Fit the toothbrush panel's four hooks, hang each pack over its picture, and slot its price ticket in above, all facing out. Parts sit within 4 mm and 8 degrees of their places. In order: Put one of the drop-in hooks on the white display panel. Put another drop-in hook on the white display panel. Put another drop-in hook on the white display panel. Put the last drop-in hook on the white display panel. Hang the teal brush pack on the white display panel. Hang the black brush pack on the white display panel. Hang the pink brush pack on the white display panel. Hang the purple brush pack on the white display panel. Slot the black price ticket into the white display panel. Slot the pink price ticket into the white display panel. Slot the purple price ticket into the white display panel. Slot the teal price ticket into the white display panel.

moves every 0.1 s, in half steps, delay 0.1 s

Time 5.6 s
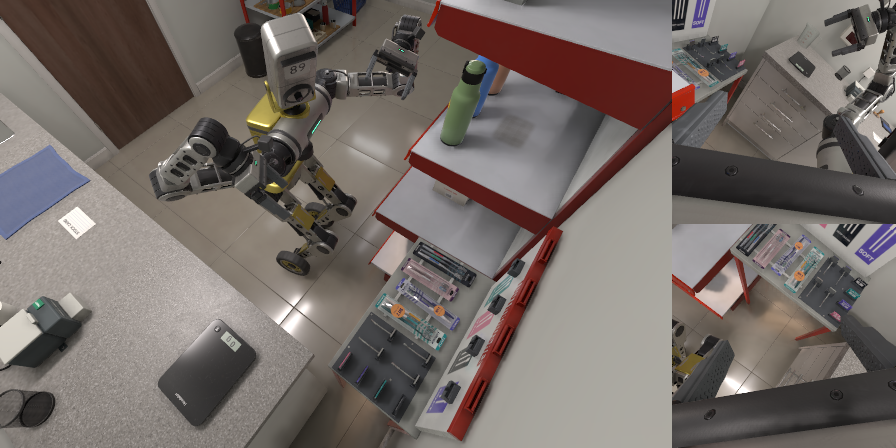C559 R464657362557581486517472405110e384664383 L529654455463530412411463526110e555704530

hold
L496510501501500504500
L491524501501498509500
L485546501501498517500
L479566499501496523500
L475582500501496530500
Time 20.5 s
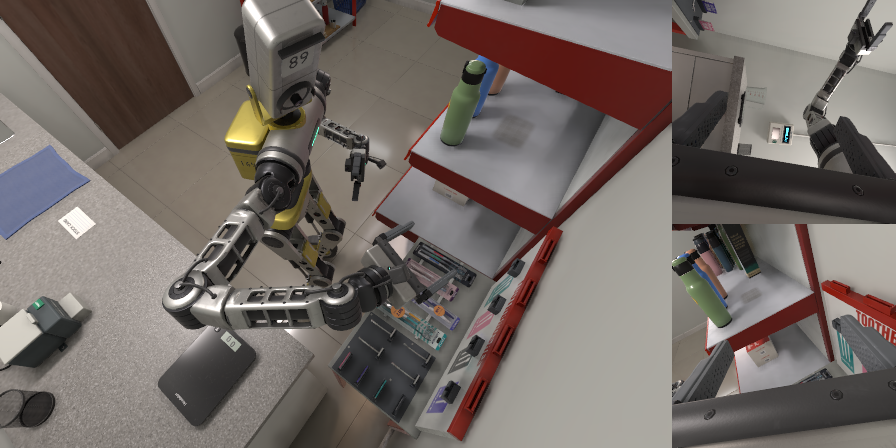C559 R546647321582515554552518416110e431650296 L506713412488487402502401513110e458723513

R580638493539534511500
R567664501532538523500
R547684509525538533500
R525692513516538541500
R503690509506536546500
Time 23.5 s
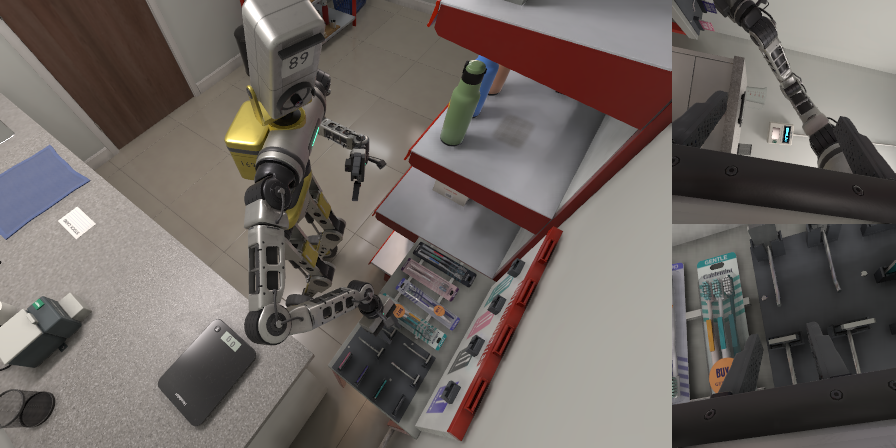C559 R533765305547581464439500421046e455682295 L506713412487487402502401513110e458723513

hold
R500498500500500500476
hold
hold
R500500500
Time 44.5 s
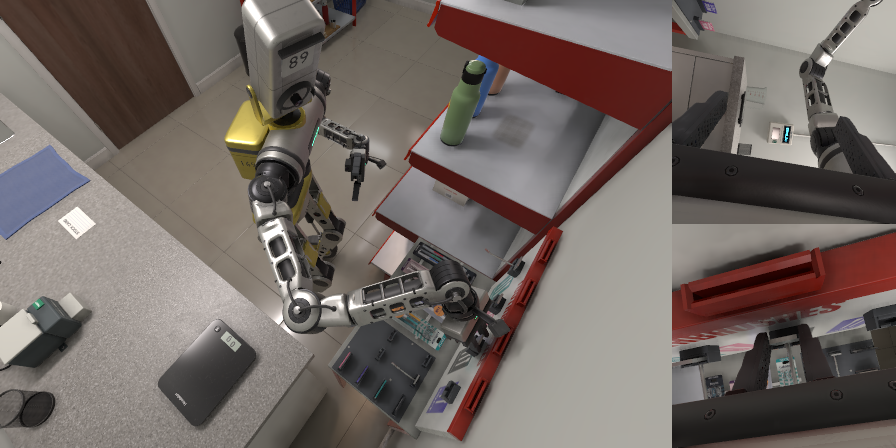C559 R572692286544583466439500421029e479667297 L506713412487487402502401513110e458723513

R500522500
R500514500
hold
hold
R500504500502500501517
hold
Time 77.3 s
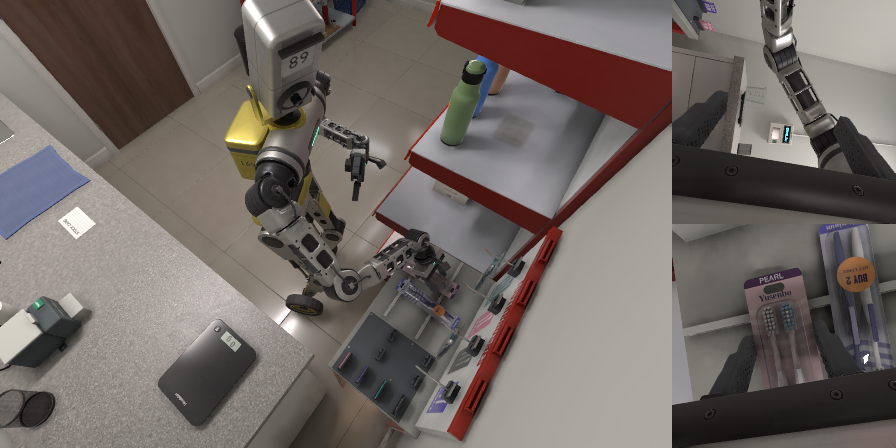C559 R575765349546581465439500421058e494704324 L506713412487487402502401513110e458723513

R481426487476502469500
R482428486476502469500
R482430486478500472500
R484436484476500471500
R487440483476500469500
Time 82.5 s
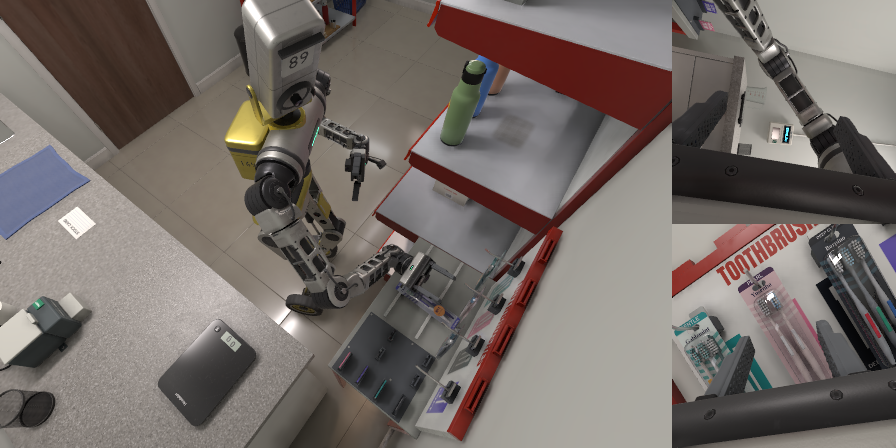C559 R567722327559461430442540429064e487710323 L506713412487487402502401513110e458723513

R485514506532508479500e479544537
R486514504530510478500e482540542
R489514503530510480500e483538545
R489514503530510480500e483536545
R489514503530510478500e488530542
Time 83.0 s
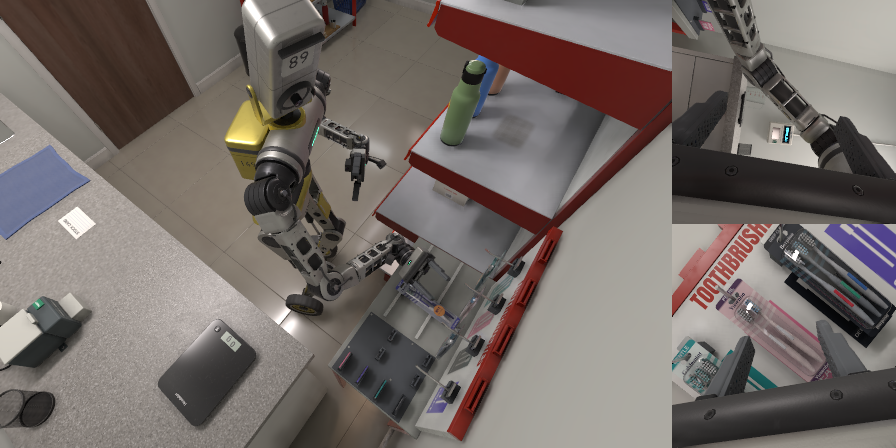C559 R564726328546473415447568450064e482720334 L506713412487487402502401513110e458723513

R491512503530510478500e490526543
R491512503532510479500e493522542
R491514503532510481500e490522543
R491512503530510480500e493516540
R492512504530510478500
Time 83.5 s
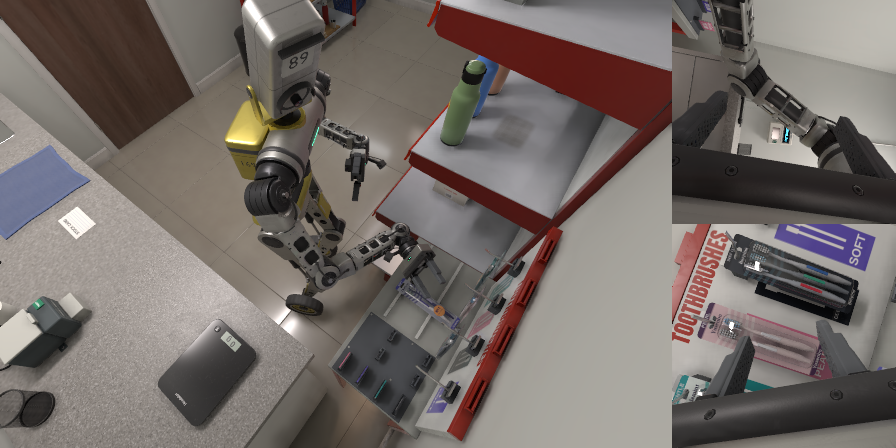C559 R561730329534491406459588477064e480726346 L506713412487487402502401513110e458723513

R492514504530510478500
R492514506530510480500e496512537
R492514506532512481500e493514542
R492514506532512479500
R494512504530510478500
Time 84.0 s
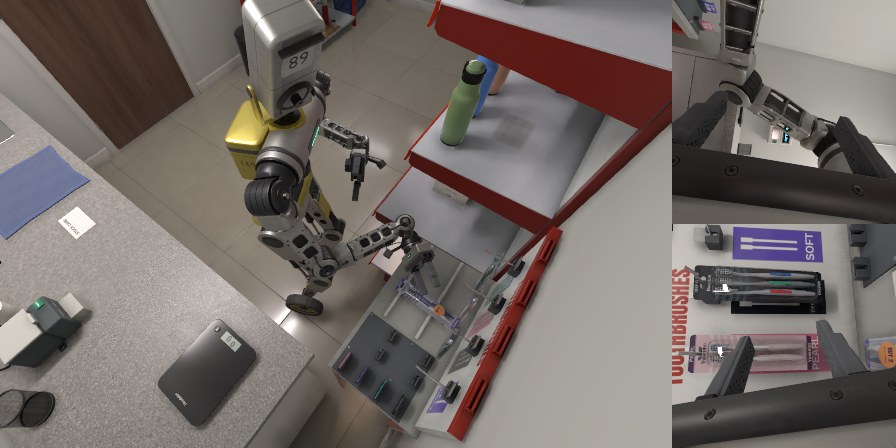C559 R559733330525513404476597507064e480729354 L506713412487487402502401513110e458723513

R494512504530510480500
R494514506530510480500
R494514506530510478500
R494514506530510478500
R496514507532510481500
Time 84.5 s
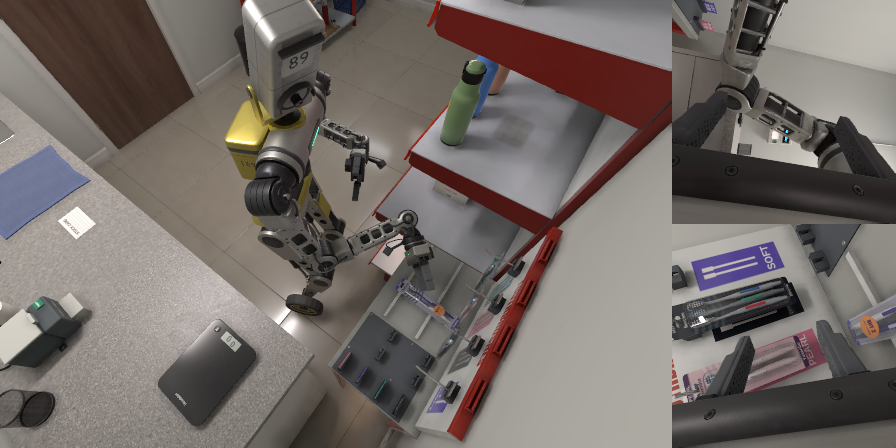C559 R557737332521535409497593535064e479730359 L506713412487487402502401513110e458723513

R495514509532510481500
R496512507530510478500
R495512509530512478500
R495512509530512480500
R495512509530510480500
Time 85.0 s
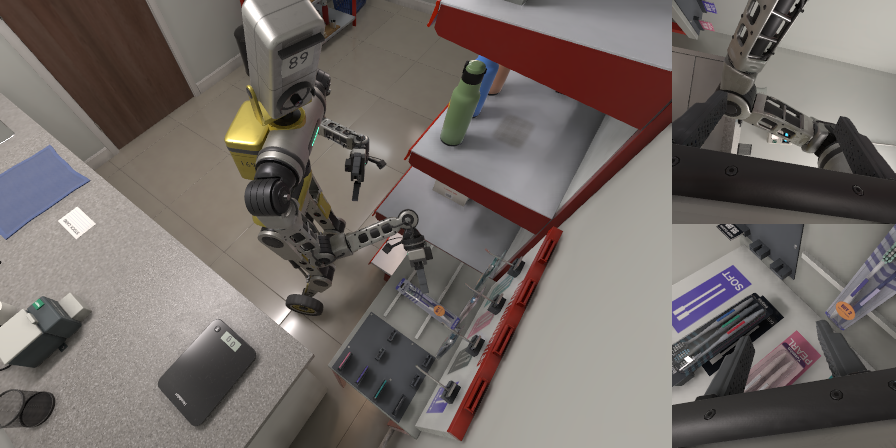C559 R556740334521556420519578560064e478731364 L506713412487487402502401513110e458723513

R496514507530510480500
R495514509532510479500
R496514511532510479500
R497514510530510480500e488504511
R497514510530512480500e487504500
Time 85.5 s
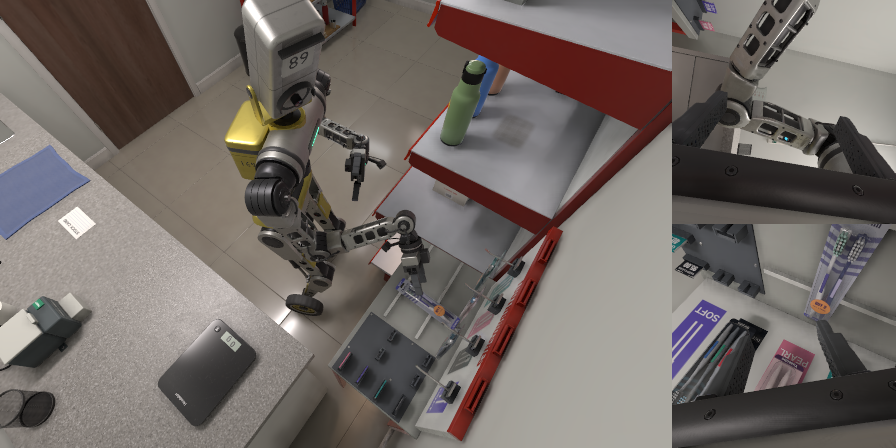C559 R555744336526572436538553576064e474732369 L506713412487487402502401513110e458723513

R496514511530512480500e485504499
R496516511530512480500e481504500
R496520513530512480500e478506497
R493528515532512481500e473508493
R492538516531512483500e468508500
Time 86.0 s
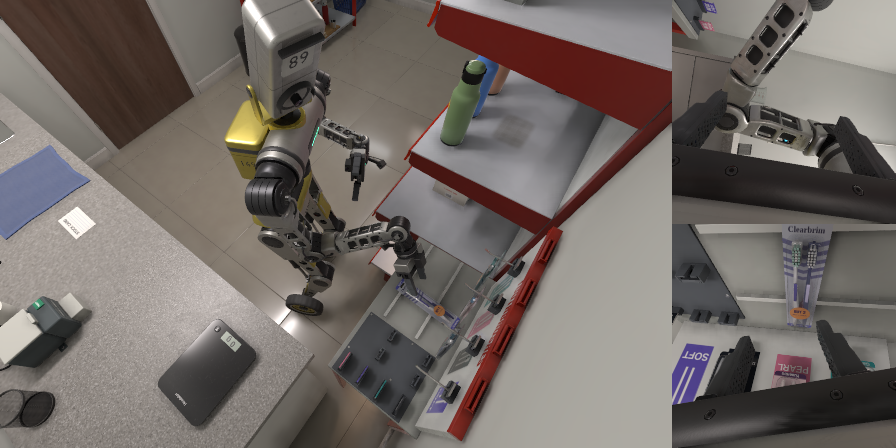C559 R554749340534582455554522581064e469733368 L506713412487487402502401513110e458723513

R492554516528516486500e469506505
R495566515524518491500e473504504
R497556510519514494500e484504499
R501536503514508496500e492502493
R502516501507504498500e498500493
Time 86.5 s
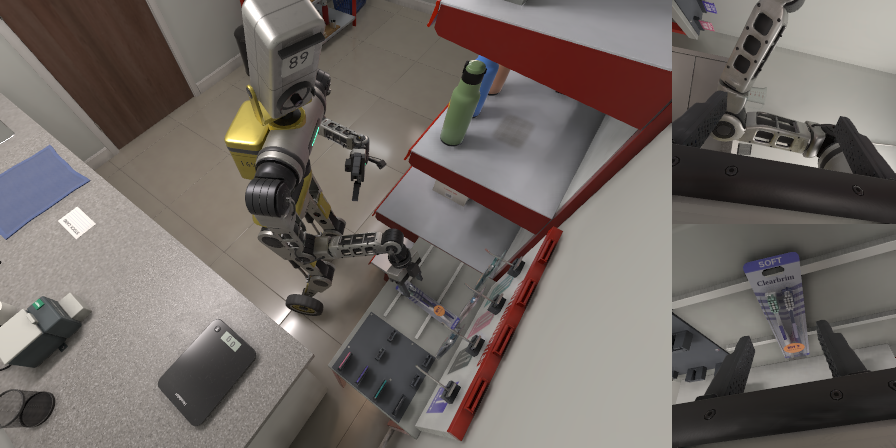C559 R553763343537587467565501576064e464734368 L506713412487487402502401513110e458723513

hold
R500500500
hold
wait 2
Re501500479
R502498501e500498443
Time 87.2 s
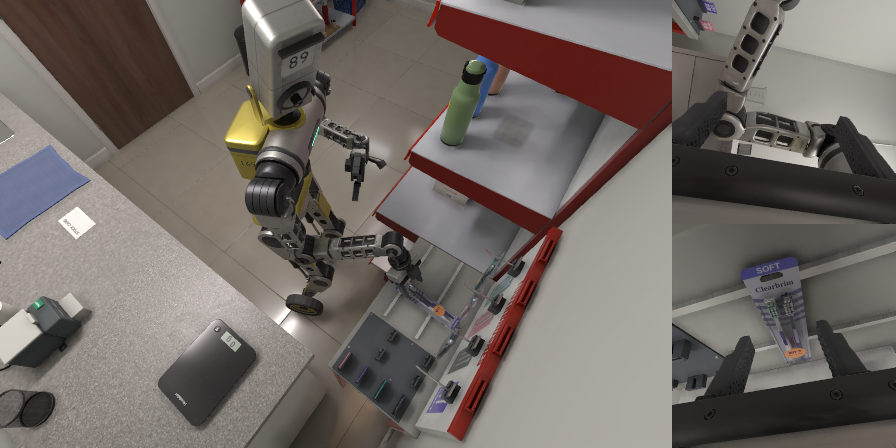C559 R553763343537587468565500576064e463734366 L506713412487487402502401513110e458723513

Re500494418
Re501488412
R499500502502500501500e506482411
Re509474415
Re514470418
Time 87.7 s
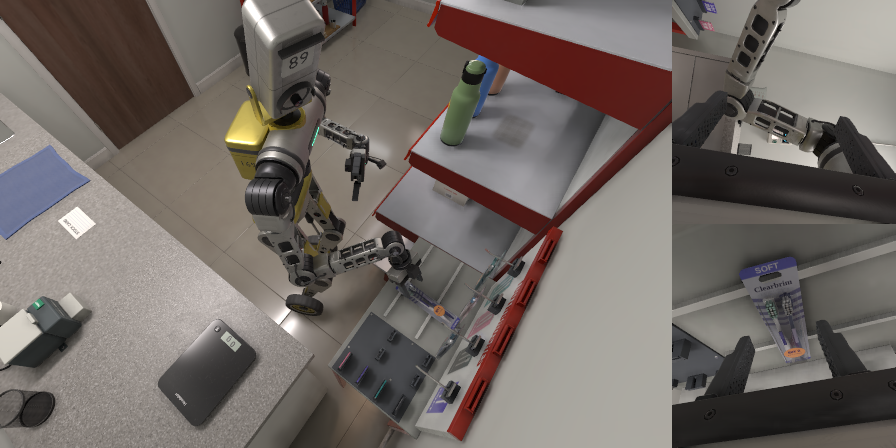C559 R553763343537587468566500575064e465730344 L506713412488487402502401513110e458723513

R500502500e517464423
Re519460428
Re524456434
Re526454439
Re529452444
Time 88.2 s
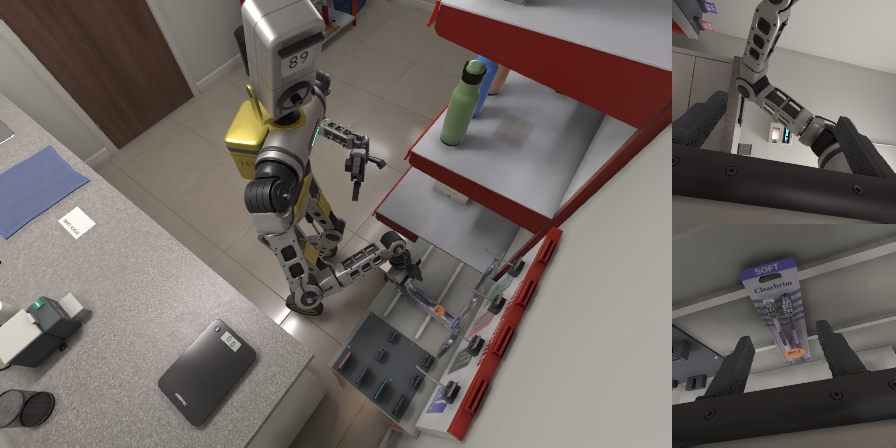C559 R553763343537587468566500575064e470720325 L506713412487487402502401513110e458723513

R499500502e529450451
Re531450457
Re531448462
Re532448466
Re532448473
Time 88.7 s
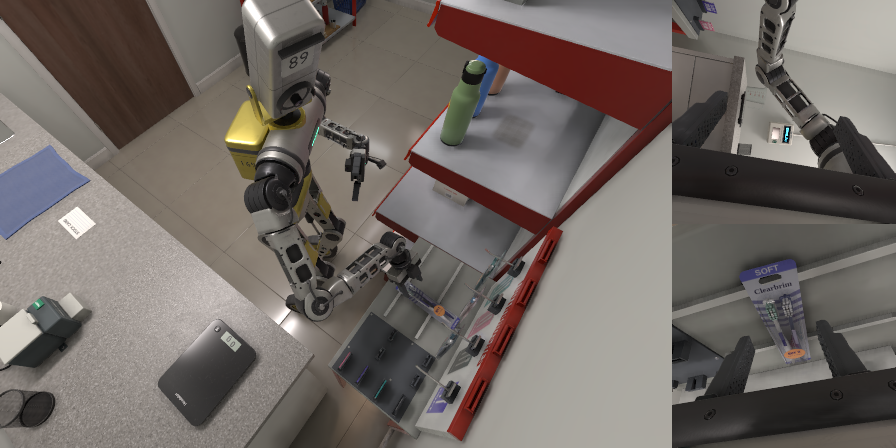C559 R553763343537587468566500575064e479706314 L506713412488487402502401513110e458723513

R500500500e528452478
Re517470487
hold
hold
hold
R503512497
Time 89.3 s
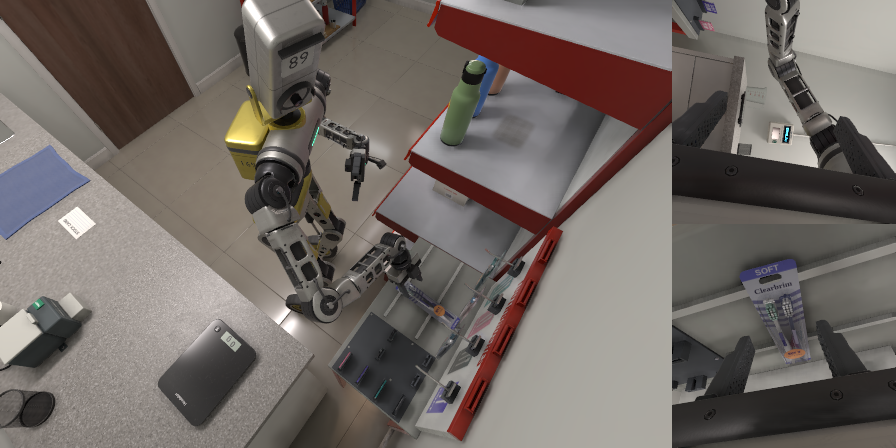C559 R553763343537587468566500575064e483700311 L506713412487487402502401513110e458723513

R506524494500498500500
R509538492
R509544492
R506540494
R504528495
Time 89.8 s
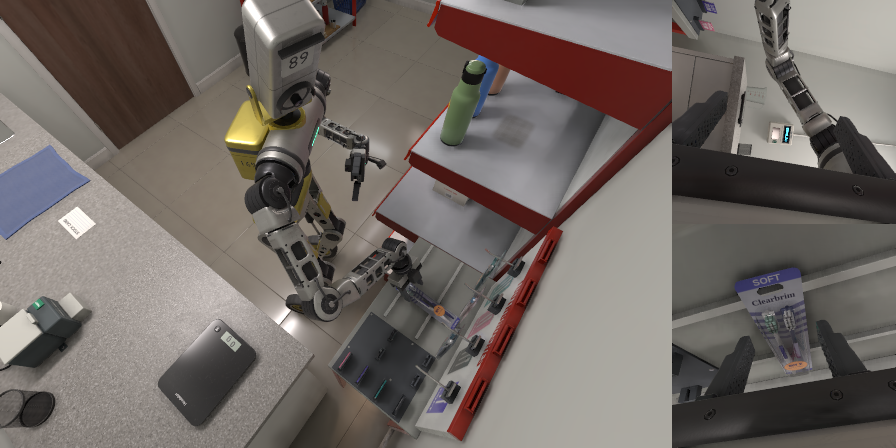C559 R555772341537587468565500576064e483703313 L506713412487487402502401513110e458723513

R503516499
hold
hold
R500498500499500502485
hold
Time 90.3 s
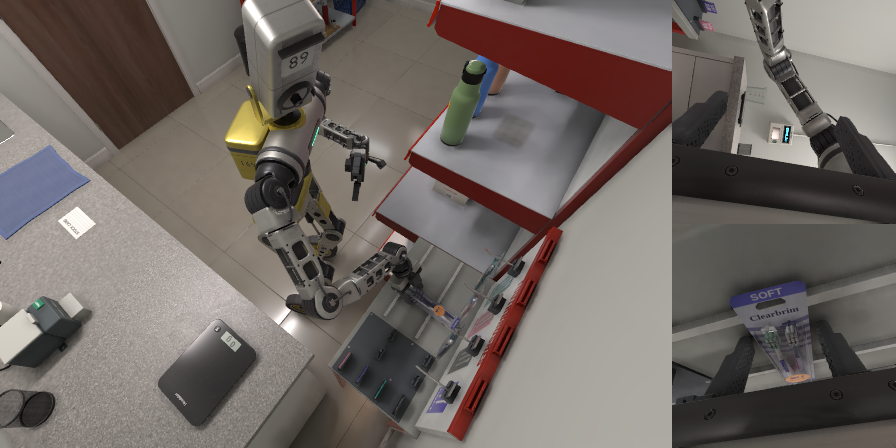C559 R555774341537587468565500576059e483703314 L506713412487487402502401513110e458723513

R500500500
hold
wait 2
R497490501497494501497
R495478503492490504500
R489466501490484505500
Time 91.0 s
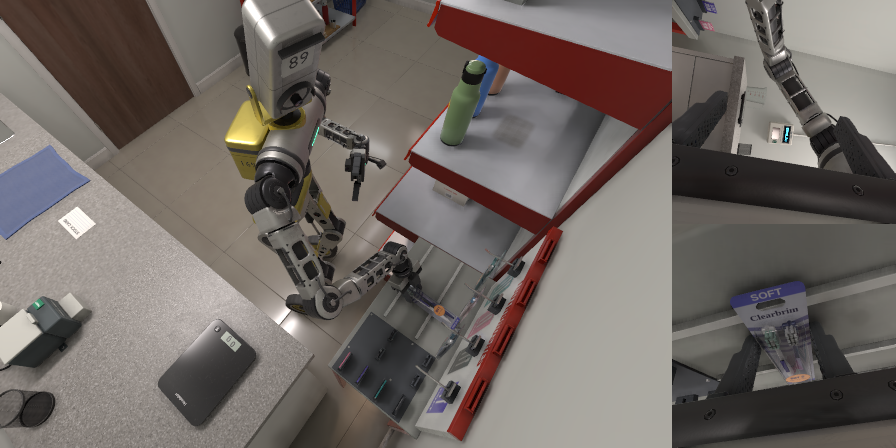C559 R555773341536587468563502578051e483703314 L506713412487487402502401513110e458723513

R483458501485478508500
R466450493482474509500
R450446486480472510500e478462463
R440448478480472510500e471458461
R440450476480470510500
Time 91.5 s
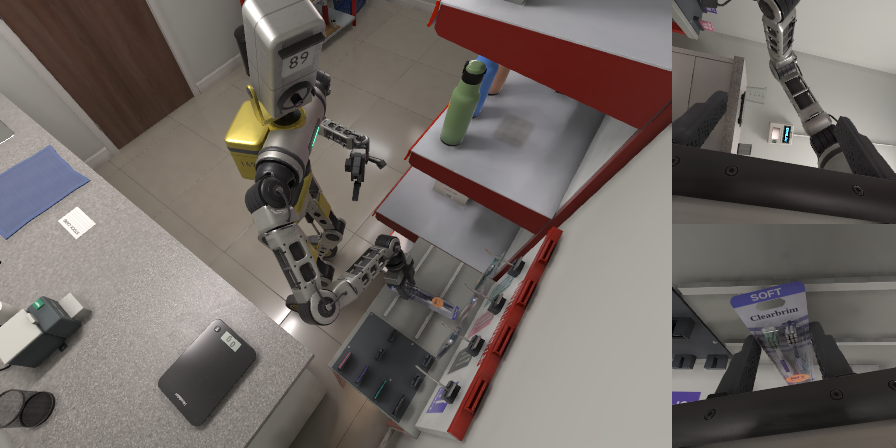C559 R546760339538585463544519588050e479694306 L506713412487487402502401513110e458723513

R451458476479470512500
R463466477477472513500
R473474479477474513500
R479476481477474513500
R483478480476472515500
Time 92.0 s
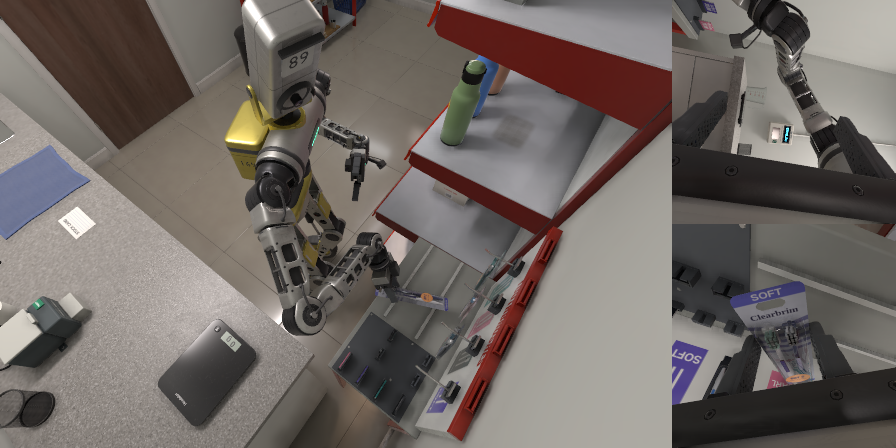C559 R535751333539581456516540590050e473687300 L506713412487487402502401513110e458723513

R487480481478472516500
R488482479478474516500
R489482482477474513500
R491484482477474513500
R492484480476474515500
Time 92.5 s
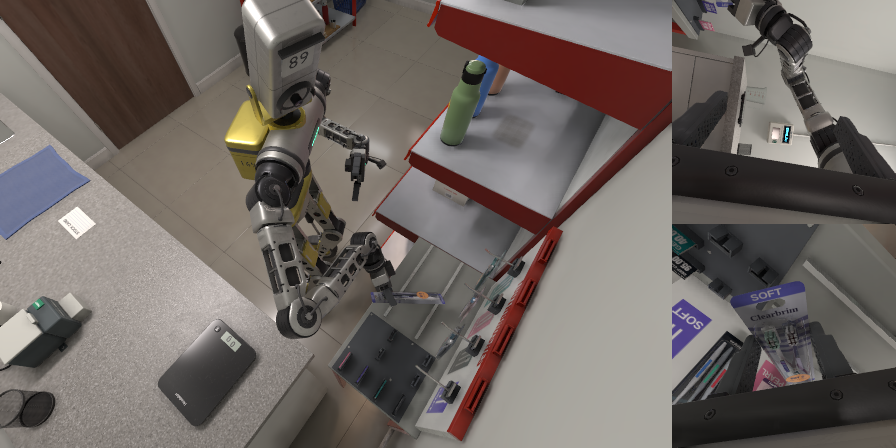C559 R532746328539577449487559580050e471683298 L506713412487487402502401513110e458723513

R494486481476474515500
R494486481476474515500
R495486484479474514500
R497486484479472514500
R497486482478472516500e494482494
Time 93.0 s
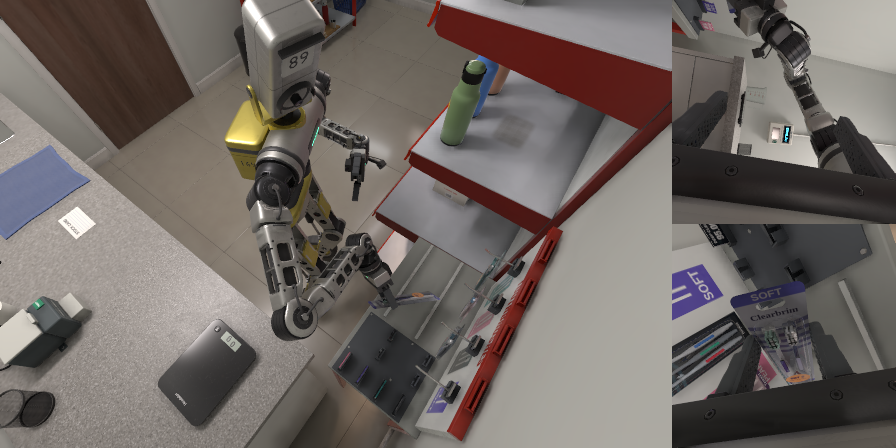C559 R530742323542571444461570560050e469680297 L506713412487487402502401513110e458723513

R497486482476474515500e496482494
R497486482477474513500
R497488482476474515500
R497488482476474515500
R499486483477474513500
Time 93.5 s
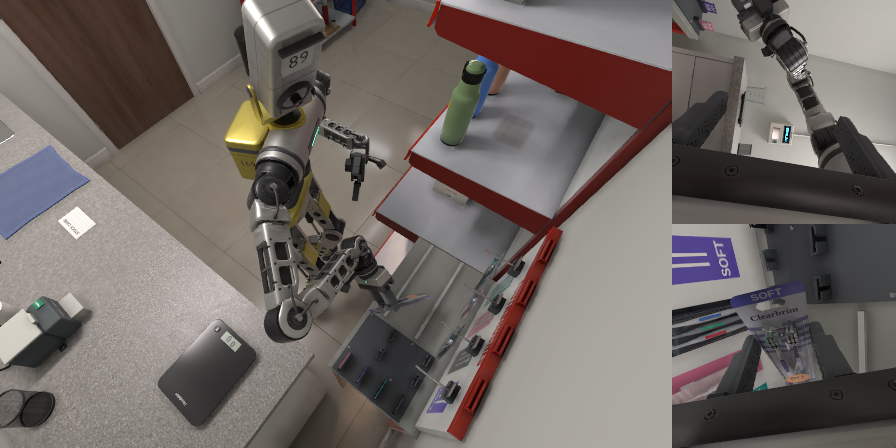C559 R529738318547565440439573531050e466676295 L506713412487487402502401513110e458723512

R497486482479474514500
R499486483478474516500
R500486481476474515500
R498486480476474515500
R499484479476474515500
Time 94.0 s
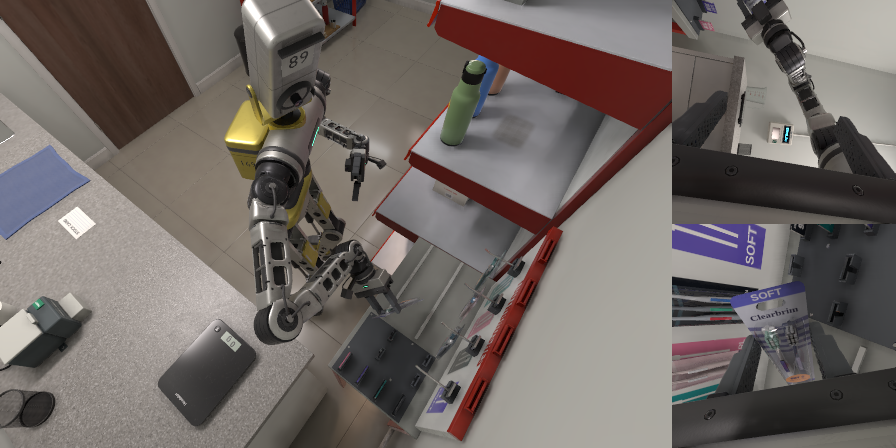C559 R529735313553559439425566499050e460672294 L506713412487487402502401513110e458723512

R499482479476474515500
R499482477477474513500
R500482475477474513500
R498480474476474515500
R499480472476474515500
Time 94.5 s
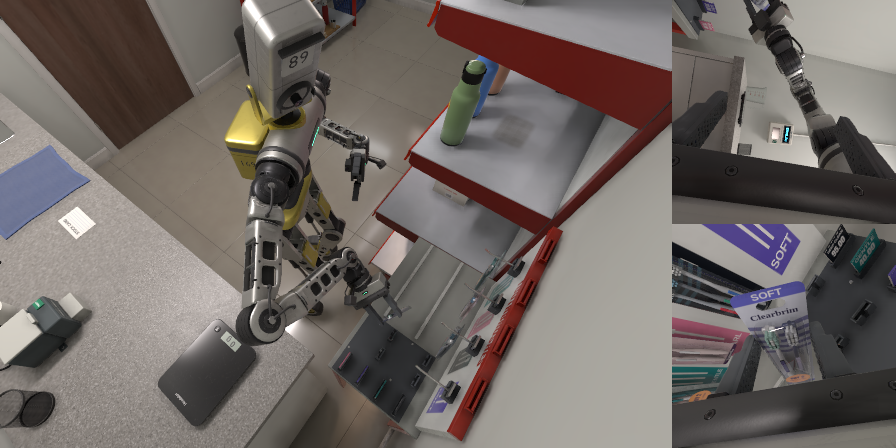C559 R529730307559554440421551467050e451668292 L506713412487487402502401513110e458723512

R500476468476474515500
R500474462476476515500
R501466452474476515500
R502460442474476515500
R503450425472476514500
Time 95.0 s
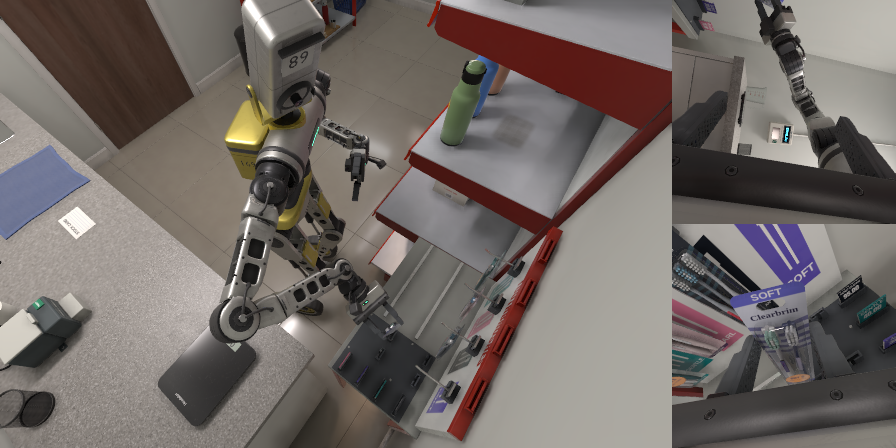C559 R529723297565550443425529440050e437662294 L506713412487487402502401513110e458723512

R504446417472478514500
R512454426473480512500e459492510
R523466442475482511500e484500505
R525480462480486508500
R519490479487490506500
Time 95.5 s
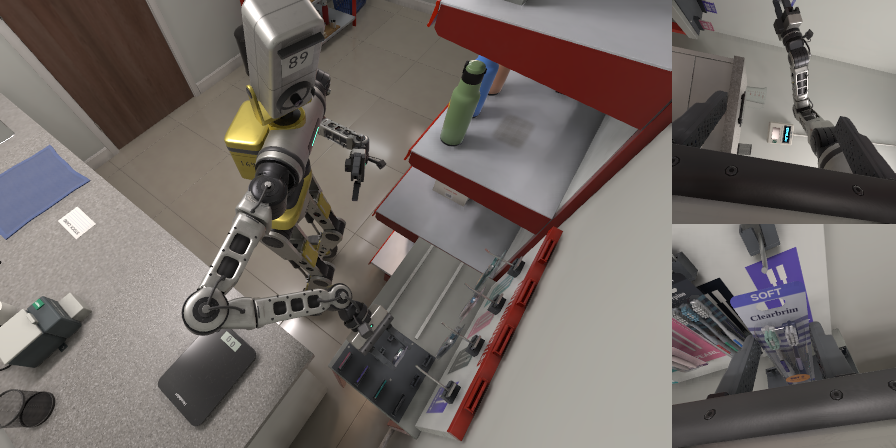C559 R532711278570545445436505423050e428660296 L506713412487487402502401513110e458723513

R511498493
R504500499497498501500
R500500500
hold
R501500498
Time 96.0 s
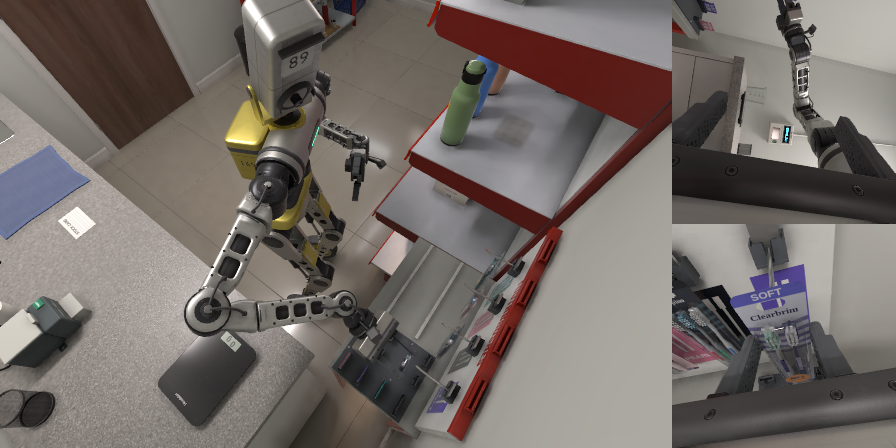C559 R534711277571544445439500421050e429660296 L506713412487487402502401513110e458723513

R511502491501500498500
R523506482
R531512476
R533514475498502499500
R533508475
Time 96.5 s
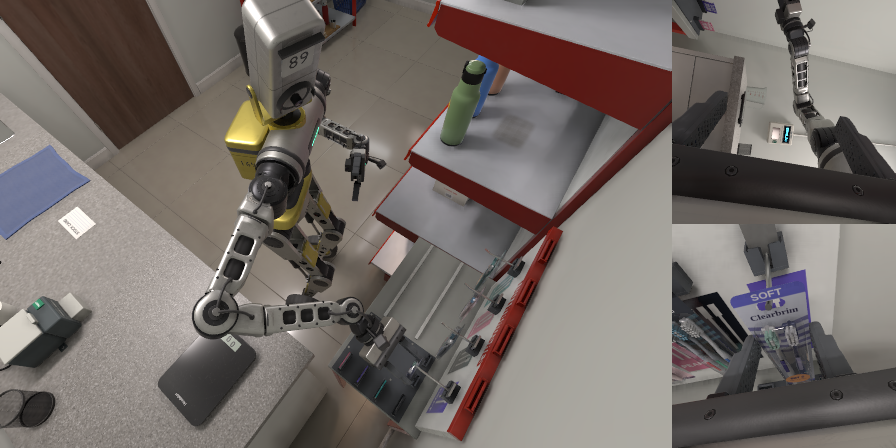C559 R540713272571543445439500421050e435661294 L506713412488487402502401513110e458723513

R531502476500500500500
R526500479
R522502484
R514502490
hold
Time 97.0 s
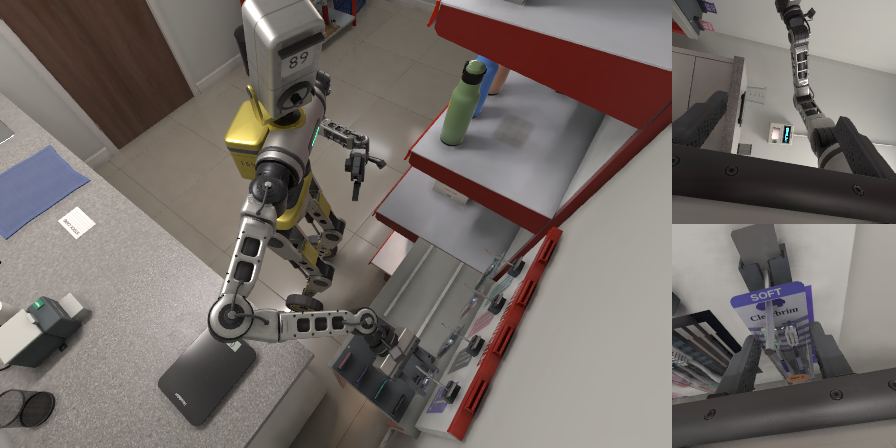C559 R547714267571543445439500421050e441663293 L506713412488487402502401513110e458723513

hold
hold
R499500502500500500516
hold
hold
hold
